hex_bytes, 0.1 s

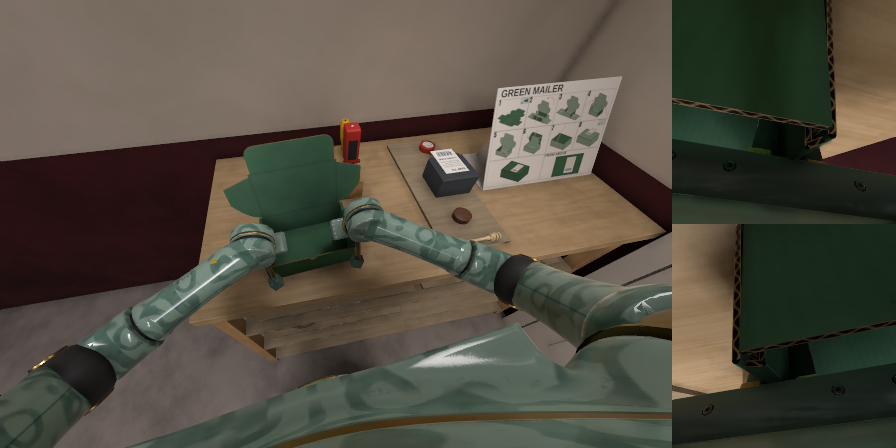R 28 546 394, -15 85 51, -96 0 -27, 9. L -185 545 334, -16 84 52, -96 -2 -27, 10. Base. Head -15 53. Camera 573, 0 80 60, 100 0 0

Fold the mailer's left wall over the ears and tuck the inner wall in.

800800800800800800F128117ED818800800800E9C800800800800800
